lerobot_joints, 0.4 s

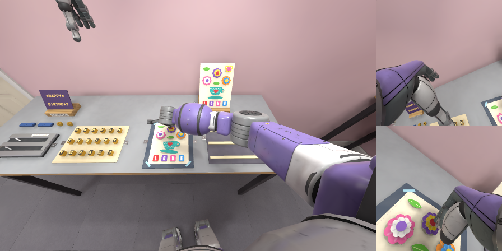R joints 64 12 -83 69 21 -68 81, 539 -8 34, 0 0 -100, 98 -18 0, 0, tips 21 44 80, 17 48 124, 6 44 75, -10 40 66. L joints 99 34 -49 85 58 -103 36, 553 182 492, 0 0 -100, -100 0 0, 96, tips 15 12 123, 21 -106 124, 4 -106 125, -13 -107 122. Torso joints 532. Base. Head -11 52. Camera 86 -15 596, 61 -12 -78, -20 -98 0
{"right_j1.pos": 64.3, "right_j2.pos": 11.9, "right_j3.pos": -83.0, "right_j4.pos": 69.4, "right_j5.pos": 20.7, "right_j6.pos": -68.0, "right_j7.pos": 81.0, "right_grip.pos": 0, "right_thumb_x.pos": 21.4, "right_thumb_y.pos": 44.0, "right_thumb_z.pos": 80.2, "right_index_x.pos": 17.2, "right_index_y.pos": 47.5, "right_index_z.pos": 124.4, "right_middle_x.pos": 6.0, "right_middle_y.pos": 43.8, "right_middle_z.pos": 74.8, "right_ring_x.pos": -9.9, "right_ring_y.pos": 40.1, "right_ring_z.pos": 66.5, "left_j1.pos": 99.4, "left_j2.pos": 33.5, "left_j3.pos": -49.3, "left_j4.pos": 84.6, "left_j5.pos": 57.7, "left_j6.pos": -102.8, "left_j7.pos": 36.5, "left_grip.pos": 100, "left_thumb_x.pos": 15.1, "left_thumb_y.pos": 12.0, "left_thumb_z.pos": 123.1, "left_index_x.pos": 21.1, "left_index_y.pos": -105.7, "left_index_z.pos": 124.2, "left_middle_x.pos": 4.0, "left_middle_y.pos": -106.2, "left_middle_z.pos": 125.3, "left_ring_x.pos": -12.5, "left_ring_y.pos": -106.9, "left_ring_z.pos": 121.5, "t1.pos": 532.5, "forward.pos": 0.0, "left.pos": 0.0, "turn_left.pos": 0.0, "pan.pos": -11.4, "tilt.pos": 51.5}

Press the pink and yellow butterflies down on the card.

{"right_j1.pos": 62.7, "right_j2.pos": 23.1, "right_j3.pos": -81.2, "right_j4.pos": 78.0, "right_j5.pos": 21.1, "right_j6.pos": -65.9, "right_j7.pos": 78.6, "right_grip.pos": 0, "right_thumb_x.pos": 21.5, "right_thumb_y.pos": 43.8, "right_thumb_z.pos": 80.1, "right_index_x.pos": 17.1, "right_index_y.pos": 47.5, "right_index_z.pos": 124.1, "right_middle_x.pos": 6.0, "right_middle_y.pos": 43.8, "right_middle_z.pos": 74.7, "right_ring_x.pos": -10.4, "right_ring_y.pos": 39.7, "right_ring_z.pos": 67.0, "left_j1.pos": 99.4, "left_j2.pos": 33.6, "left_j3.pos": -49.3, "left_j4.pos": 84.6, "left_j5.pos": 57.8, "left_j6.pos": -102.8, "left_j7.pos": 36.4, "left_grip.pos": 100, "left_thumb_x.pos": 15.1, "left_thumb_y.pos": 12.0, "left_thumb_z.pos": 123.1, "left_index_x.pos": 21.1, "left_index_y.pos": -105.7, "left_index_z.pos": 124.2, "left_middle_x.pos": 4.0, "left_middle_y.pos": -106.2, "left_middle_z.pos": 125.3, "left_ring_x.pos": -12.5, "left_ring_y.pos": -106.9, "left_ring_z.pos": 121.5, "t1.pos": 532.5, "forward.pos": 0.0, "left.pos": 0.0, "turn_left.pos": 0.0, "pan.pos": -11.3, "tilt.pos": 51.5}
